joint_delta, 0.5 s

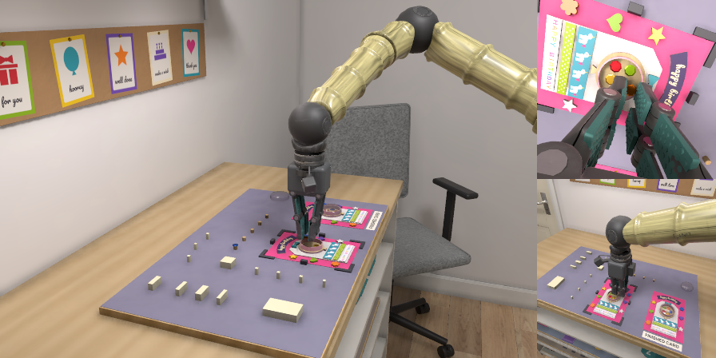R joints 120 24 61 109 112 68 -16, 662 17 54, 0 0 -100, 100 -1 0, 12. Torso joints 540. Camera 395 978 498, 33 -89 -31, -94 -35 -1

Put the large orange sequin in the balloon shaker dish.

R497500499499500499499498
